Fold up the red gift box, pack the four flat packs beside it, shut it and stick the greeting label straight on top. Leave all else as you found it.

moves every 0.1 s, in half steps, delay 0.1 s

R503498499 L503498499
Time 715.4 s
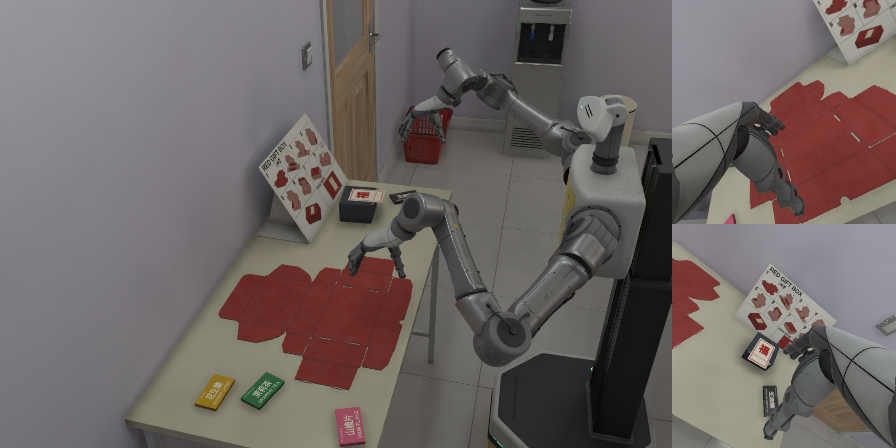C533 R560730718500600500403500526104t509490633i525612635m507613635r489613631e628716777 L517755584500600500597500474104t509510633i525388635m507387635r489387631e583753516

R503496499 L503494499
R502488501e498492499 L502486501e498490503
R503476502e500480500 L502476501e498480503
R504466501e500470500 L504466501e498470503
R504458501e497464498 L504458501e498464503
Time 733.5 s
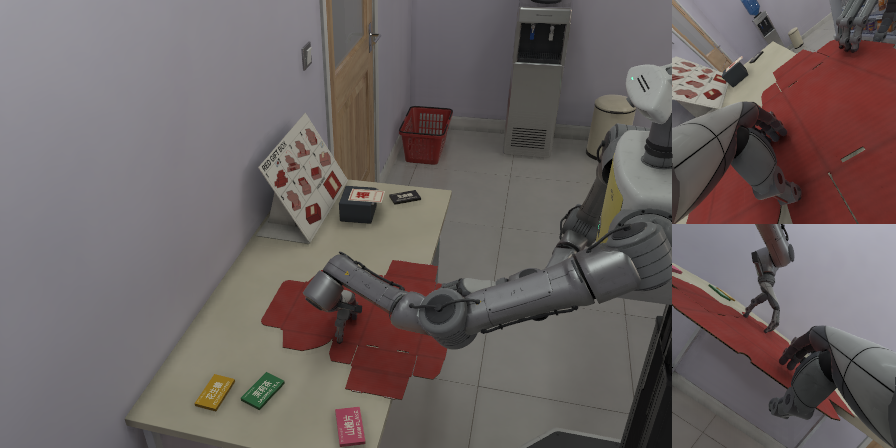C533 R566801593444582511419443515055t513516634i525586635m506586635r489587631e671772650 L495798578502600500472500404078t511497633i525402635m507404634r489401631e550727504

Lm500496502
Lm500495503
Lt500499501
R498500499 Li500499500m500494503
hold
R497500501 Lm499493503
Lm499492503
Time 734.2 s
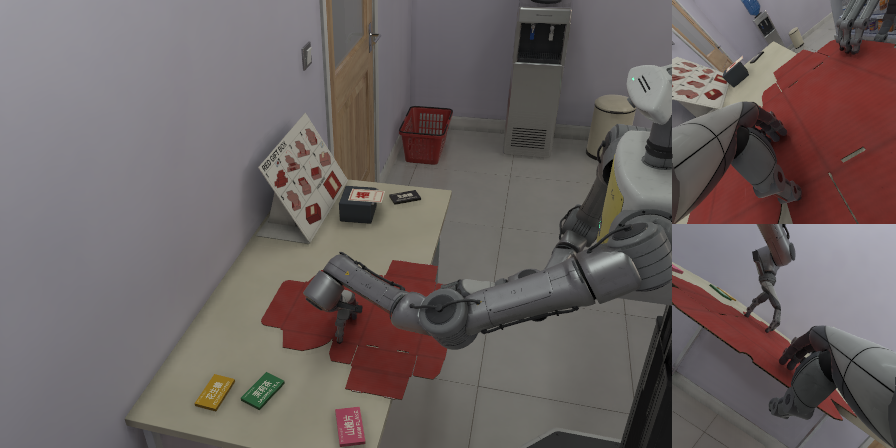C533 R566802592444582511419443515055t513516634i525586635m506586635r489587631e671772650 L495797578502600500473500404078t511497634i525401635m507404635r489401631e550727504

hold
Lm499491503
R486494503
R464486510 Lt500500499m499490502
R455472513
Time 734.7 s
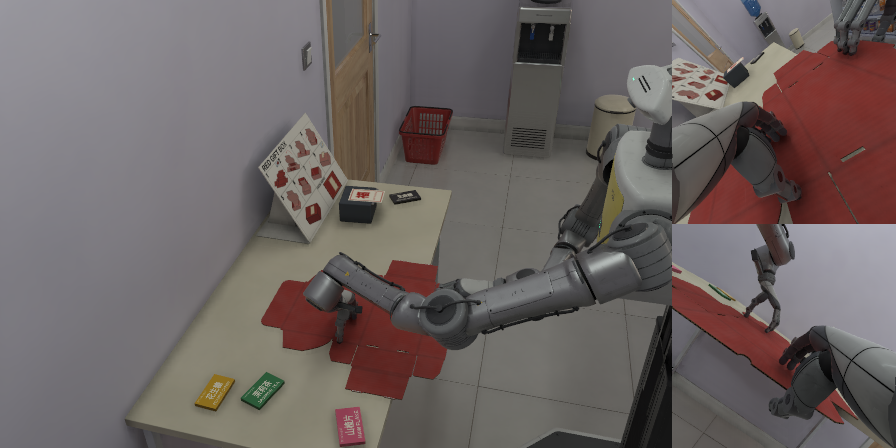C533 R564801593444582511419443515055t513516634i525586635m506586635r489587631e670772650 L495797578502600501472501404078t511496634i525401635m507403635r489401631e550727503

R464452510e466494508 Lm499490502
R477434506499500497500e466492511 Lm499489502
R482424505e466492508
R479418506499500494500t501504500e460492507
R476418508499500494500e452490504
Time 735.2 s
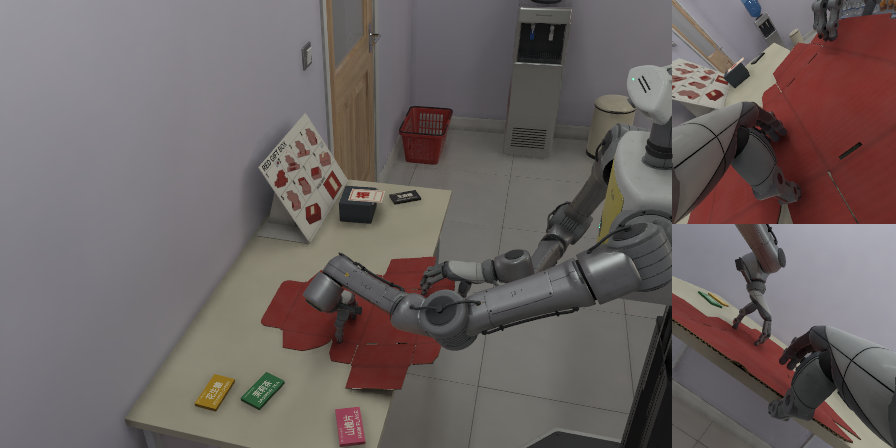C533 R556786595446583510418445515057t512513634i525586635m506586635r489587631e661770652 L495797578502600501473502404078t511496633i525401635m506403635r489401631e550727503

R468418508499500494500t501504500e443488503 Lt500501501m499488502
R462420511499502494500e434484502
R456426512500500493500t500503500e430480501
R450432514500500493500e427476502 Lt500502500m499488501
R443438517499500494500e426472503 Lm499487501
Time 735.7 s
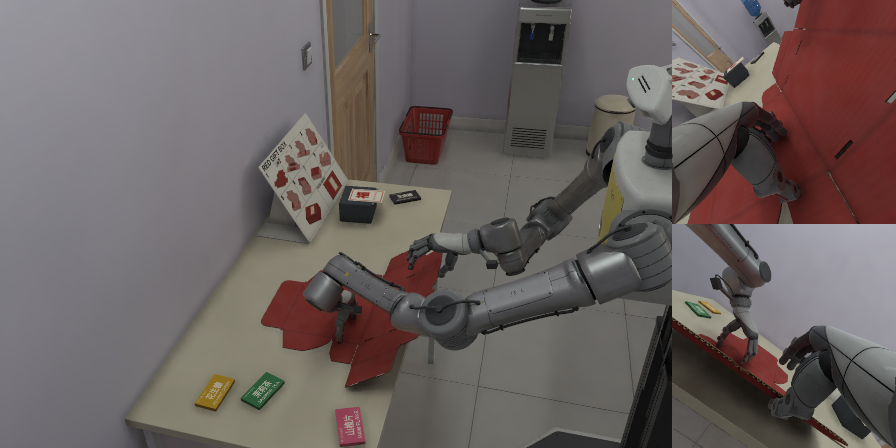C533 R547765598451587509415450516054t513516634i525586635m506586635r489587631e646766654 L495797578502600500473501404077t511495634i525401635m506403635r489401631e550727503

R437444518499502494500e427468504
R435448519499500494500 Lt500503499
R431454521499500494500 Lm499487501
R428460522499500494500
R423464521499500494500e438458502 Lt499504500m499486501
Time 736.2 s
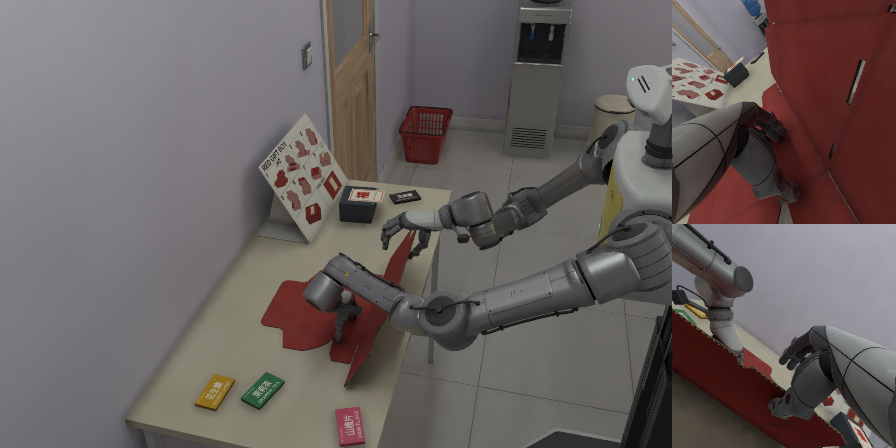C533 R529751603456589508412455517055t513515634i525586635m506586635r489587631e628758654 L495797578502600501473501404078t511496633i525401635m506402635r489401631e550727503

R463482512
R534510492501500506500
R585538477502500508500
R596554475502502508500e580550498 Lt499504500
R588566477502502508500e585544499 Lt499505500m499487502
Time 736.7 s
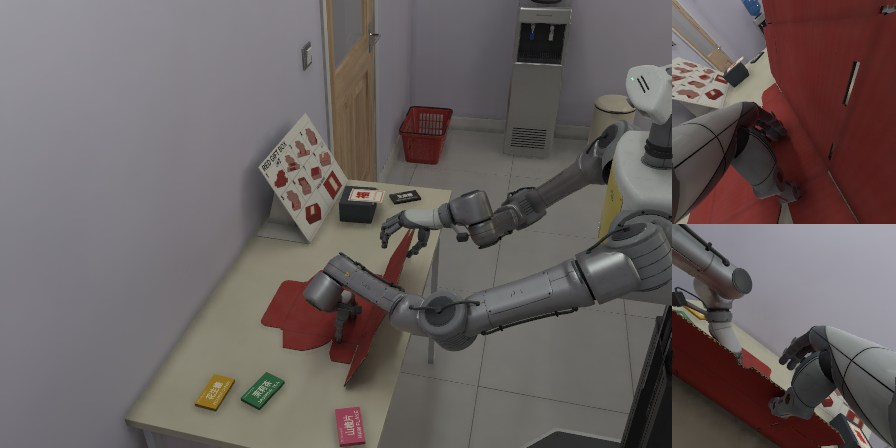C533 R534753602454589508413454516054t513516634i525586635m506586635r489587631e627758654 L495797578502600500473501404079t511496634i525401635m506401635r489401631e550727503

R579576478502500508500
R571586480501498506500
R563594482501500506500t500501500e592530496
R545576487501500506500t500499500 Lt500499500i500502500m500497501
R522538493t500498500 Lt500493500i500505500m500502500
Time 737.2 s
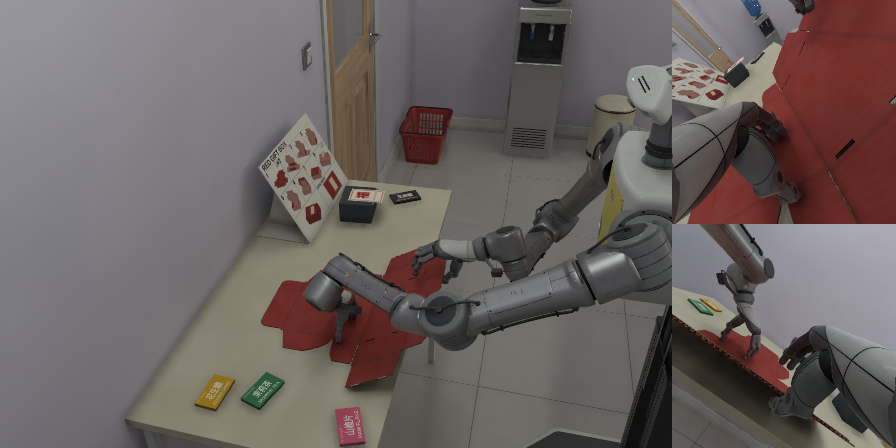C533 R553774596448585510417447516053t513517634i525586635m506586635r489587631e651768653 L495797578502600501473501404081t511498634i525401635m506400635r489401631e550727503

R506512499 Lt500487501i500507501m500504500
Lt500487501
Lt500490500i500502500
Lt500493500i500501500m500502501
R500502500 L508518496t500494500i499500500
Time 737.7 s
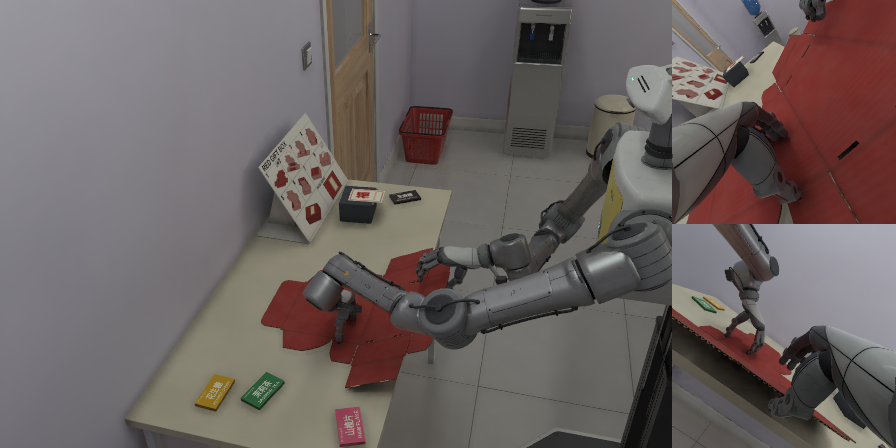C533 R554777596448585510417447516054t513516634i525586635m506586635r489587631e656769653 L495797578503600500473500404078t511497634i525405635m506402634r489401631e550727504

R503512499 L521492497499494504500t500495500i500499500m500501501
R507522497501500503500 L539464499501488510500t500496500i500498500
R513526494 L560448492503488517500t500503500i500497500m501499501
R516528494501500503500 L585458480507494519500i500497500
R512524496501500503500 L574480479507498514500m500499500
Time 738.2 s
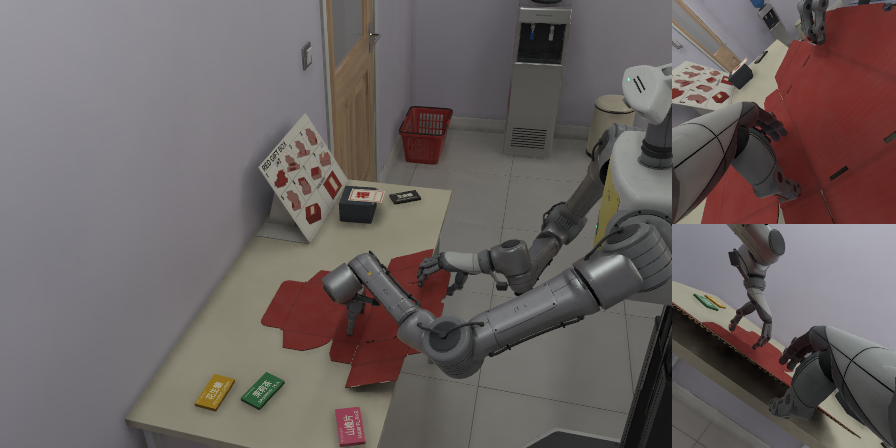C533 R555782596447584510417446516054t513516634i525586635m506586635r489587631e659770652 L503791577493600501479500402076t511495634i525403636m507402636r489401631e552731488

L536496490
R499504502
hold
hold
hold
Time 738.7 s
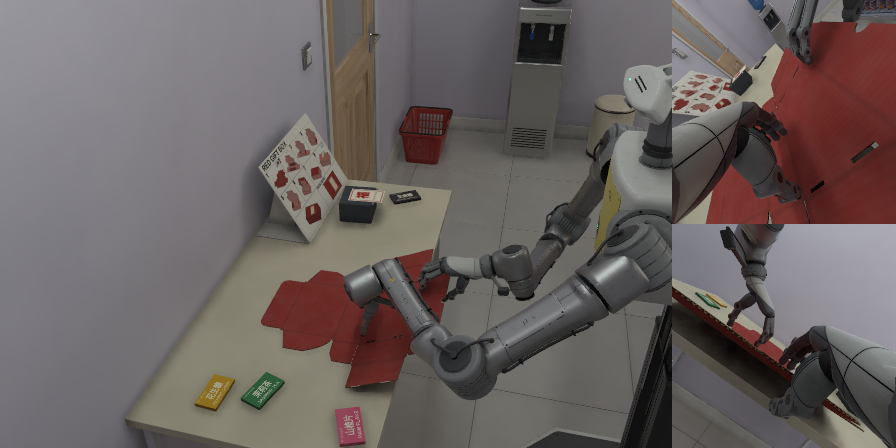C533 R555784596446584510418445516054t513516634i525586635m506586635r489587631e661770652 L510790576489599504479501402079t511496634i525401635m506401635r489401631e555734477

R508512496501500503500 L522502493502500504500
R509528494 L538512489504500508500
R507534490501500503500 L536522490504500508500
R505532489 L521528494503500507500
R505534489 L511532498
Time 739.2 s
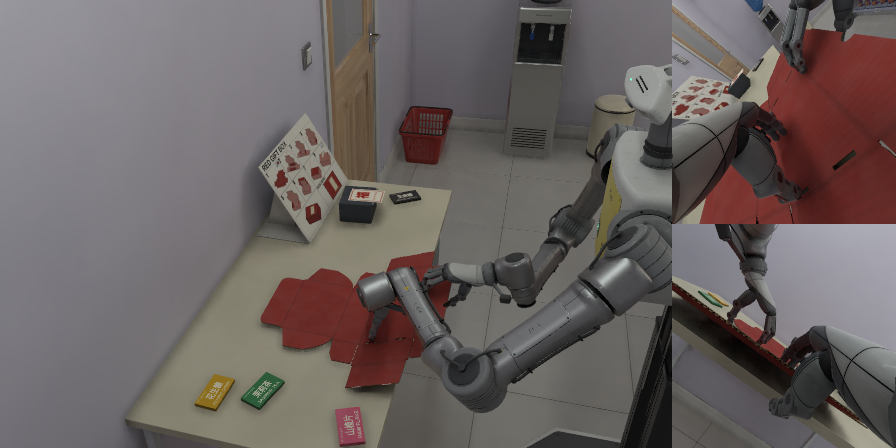C533 R557790594445583511419443516054t513516634i525586635m506586635r489587631e663771650 L516793574485599506479503402079t511496634i525401635m506401635r489401631e559738472

R505534489501500503500e501504491 L508532498
R505532489 L506530499
R502526489 L503534499
R500496493498496496500t500503500 L501530498
R495462497498492492500
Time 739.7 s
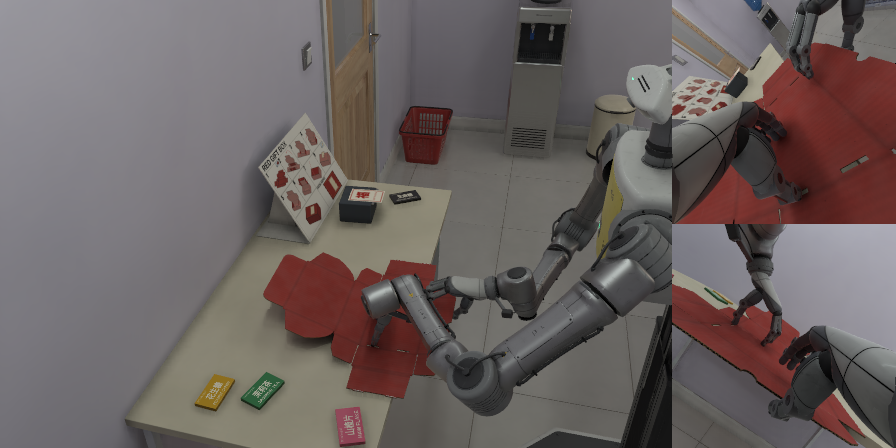C533 R558798591443582511420442515057t512513634i525586635m506586635r489587631e665773647 L517797574483598507479503402079t511498634i524403635m506401635r489401631e561741473

R484448502499492490500t501504500e470488523 L501528496498500499500
R478448504499492490500t501506500 Li502498500
R468452508498490489500
R461458508498490489500t501507500
R455466511499490490500 Lt500499500
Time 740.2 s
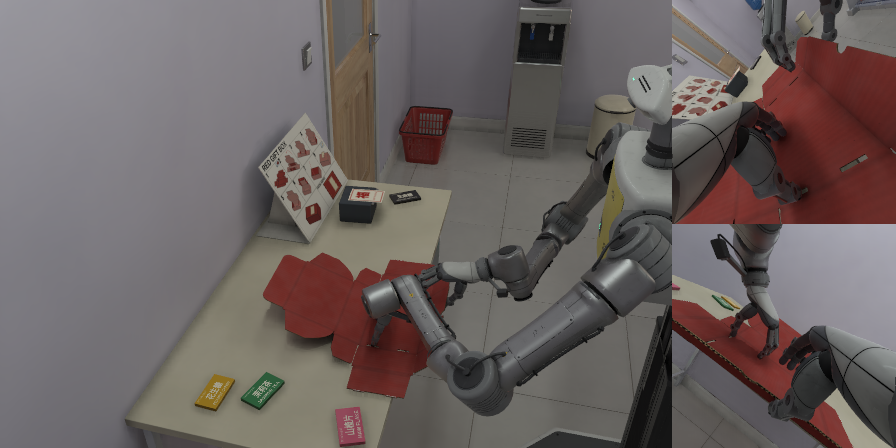C533 R553786592450586505414450509058t512512634i525586635m506586635r489587631e658770652 L516797574483598506480503402079t511497634i524402635m506401635r489401631e561741473

R449476512501490491500t502509499e443472524 Li503498501
R447488515499492490500t502510499e446470524
R447500518499492490500t502512499e454472522
R450510522500492493500e462474521 Lt500499501
R453520524500492493500t502512499
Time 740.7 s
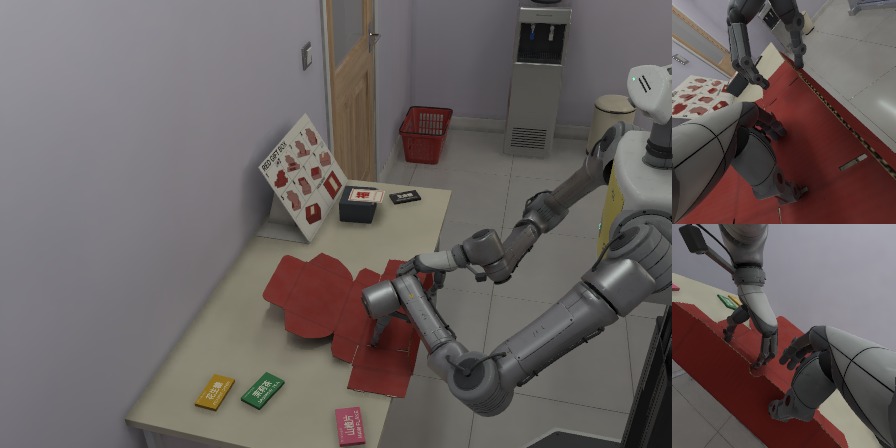C533 R540783595458591501409458502057t512513634i525586635m506586635r489587631e644763658 L516797574483598507480503402079t511496633i524401636m506401635r489401631e561741472

R459528526t502511500 L504528498t500500501i504499500
R467534524
R481532518t501507500
Rt501506500
R501510503t501504500
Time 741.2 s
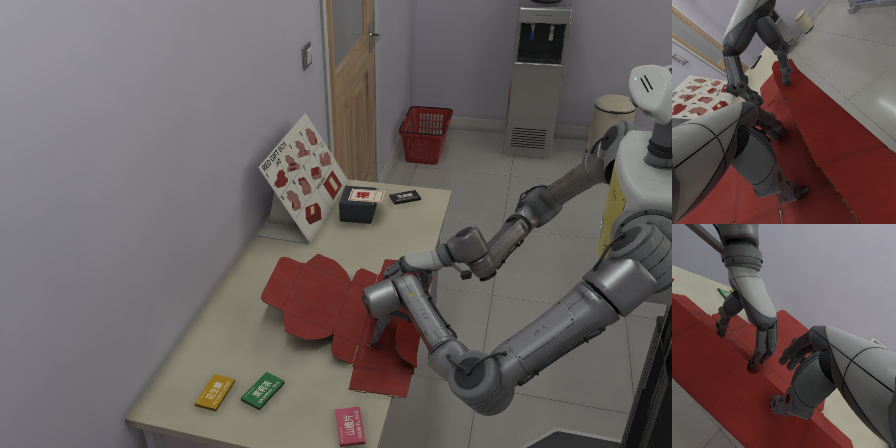C533 R534787599461592499408461499050t514520633i525586635m506586635r489587631e639759660 L516797574482598506480503402080t511496634i524400636m506401635r489401631e561741473

R516490491t500503501 Li504501500
R533480479500504507500t500501501e522514493
R549476473499508512500t500500501e533524483 Lt500499500
R554478476499508512500t500498500e539526481
R550476483501508510500t500498500e534522482
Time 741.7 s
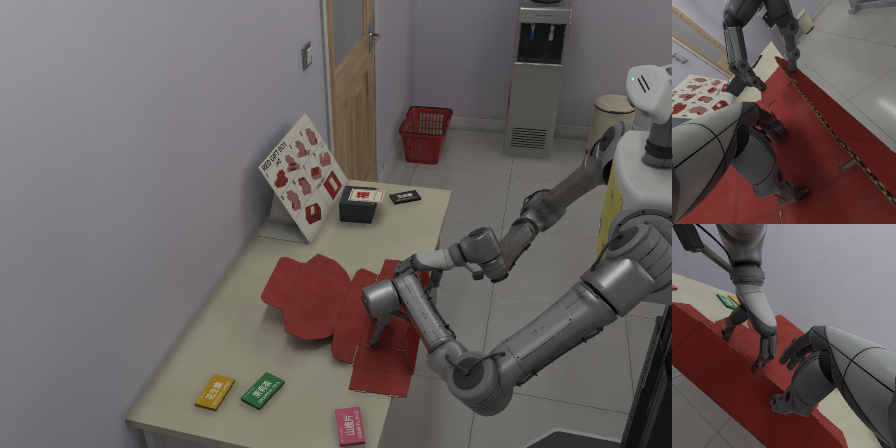C533 R541782595457590501410456503050t513520635i525586635m506586635r489587631e643762659 L516797575483598506481503402080t511497634i525400635m506401635r489401631e561741473

R534454489501506506500t500498499e508508491 Lt500499500i503501500
R516436494t500498499e484496499
R506456499t500498500e482492502 Li503502500
R501484498t500498500
Li503502501
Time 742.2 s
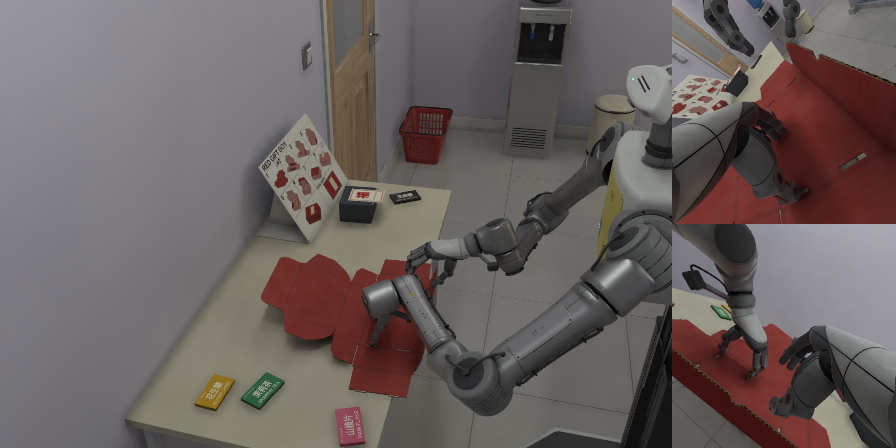C533 R547771593453588503412453505054t513516634i525586635m506586635r489587631e644764657 L516797575483598506481503402080t511497634i525400635m506401635r489401631e561741473

Lt500498500
Li503503501
hold
R500502500 Li503503501
hold
Lt500497501
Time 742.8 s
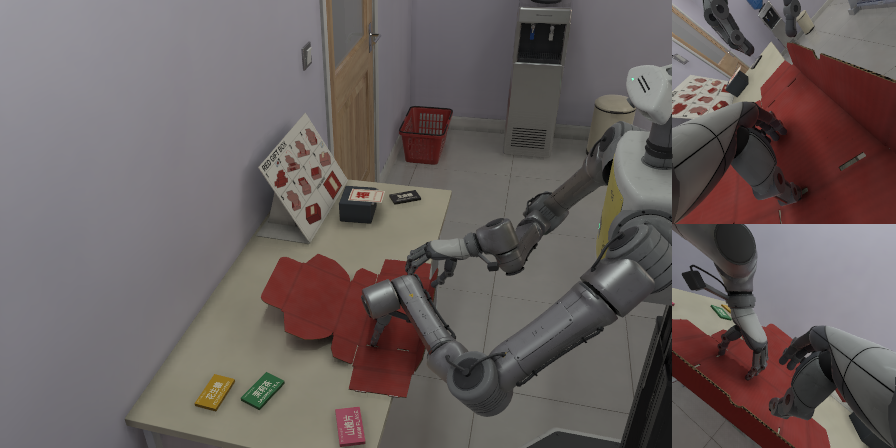C533 R547771593454588503412453505054t513516634i525586635m506586635r489587631e644764657 L516797575483598507480503402080t511497633i525400635m506401635r489401631e561741473

Li503504501
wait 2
R489498519491520484500 L506518494499498502500
R480496537482538469500 L507510493499496504500
R478494540478544464500 L509502494501494506500i502504500
R481490540478546464500 L513492494500494507500i501505500
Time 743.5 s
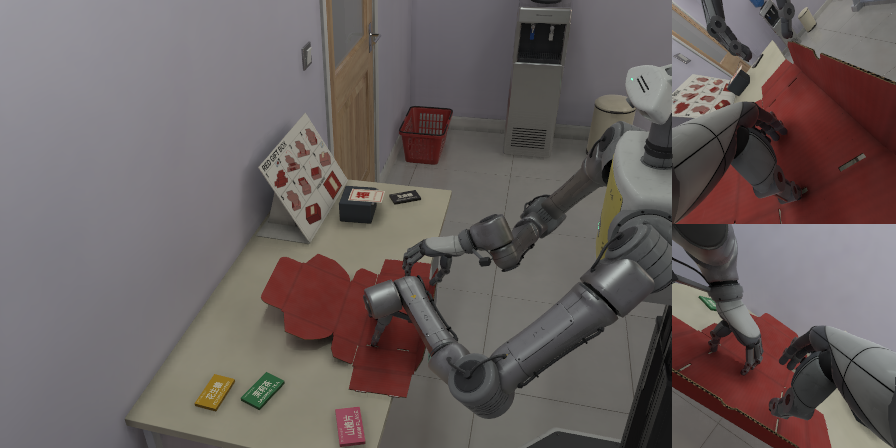C533 R545771597464593502409464520054t513516634i525586635m506586635r489587631e641765653 L516797574481598507482503402079t511496634i526400636m506401635r489401631e562742471

R482490541481546463500e436494452 L515488496501494510500
R481492543482546462500e433488456 L517486497504494512500t500501500i499500500
R480494544479546462500e436486455 L517492497504494515500i498498500
R476496547478546464500 L519498496503496517500i498497500
R462500549474546471500 L524500497503496517500
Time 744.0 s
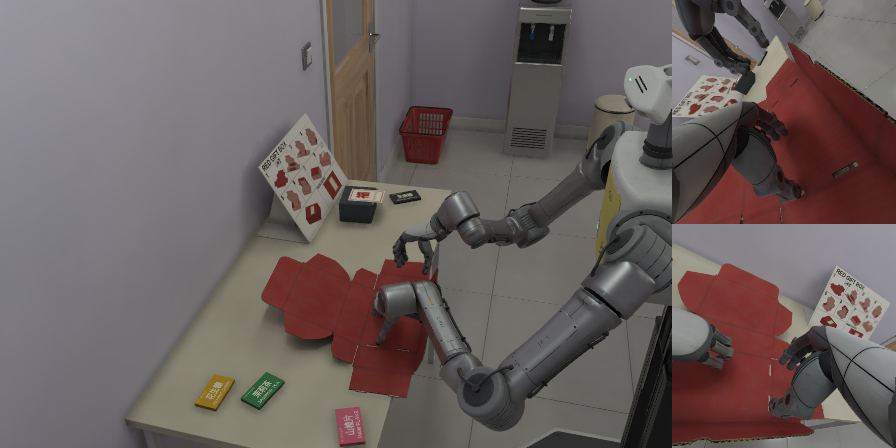C533 R541770608496599490420503560054t513516634i525586635m506586635r489587631e626764641 L519795573471595508488504401077t511496634i526404636m506401635r489401631e567747467

R448506552468544479500e450478474 L524498497505494518500
R440512554464544486500e456468502 L524500497504494519500
R433514557461546491500e457466507 L524500497504496519500
R431516557460546492500e459462511 L524500497505496518500
R430516554460546492500e458458516 L522502496503496517500
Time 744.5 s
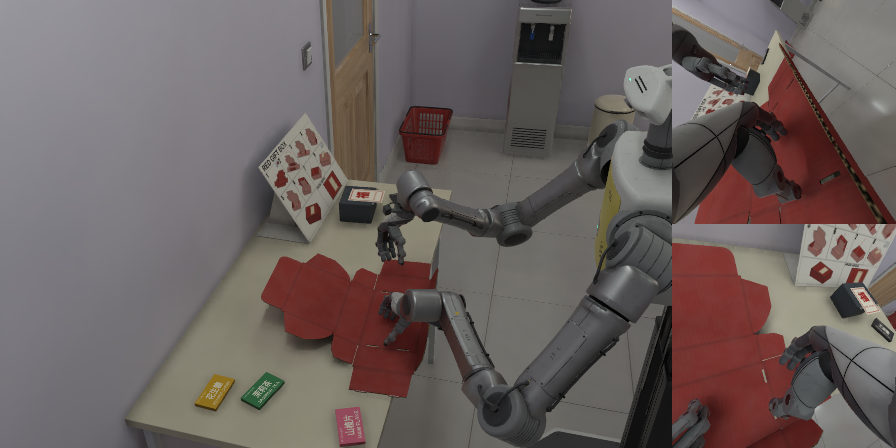C533 R527772620506591458454540580054t513516634i525586635m506586635r489587631e613758636 L524795572456589510492506401078t511496634i525402636m506401635r489401631e578755463

R432514555460546492500e456456509 L521506497502496518500
R432516555458546494500e454456501 L519510496503494517500
R436518549461540498500 L516512498503496514500
R441522542463534502500 L510516499502498508500
R446524534466524508500 L504516501499498504500
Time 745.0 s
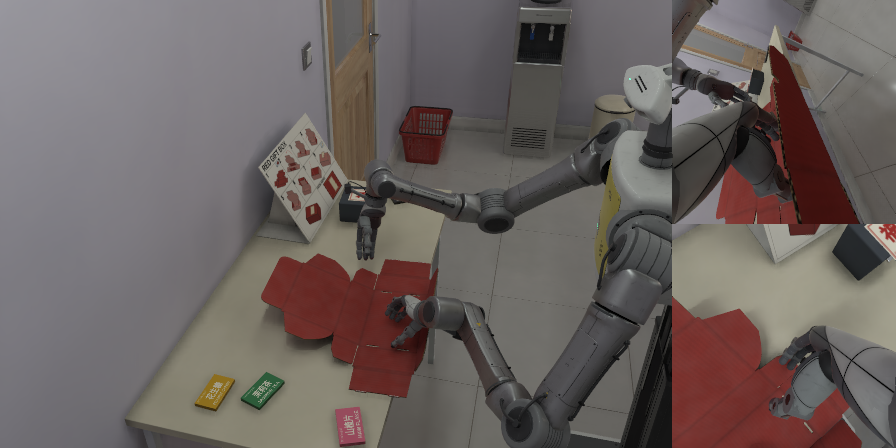C533 R507776633489567427489572568054t513516634i525586635m506586635r489587631e602746638 L528796571443581510495509401078t511496634i525402636m506401635r489401631e590764463

R451528527468516515500 L503516499
R453530524470512516500 L501520498
R457528522471510514500 L501524498
R471516514482508509500 L499526497
Lt500499500
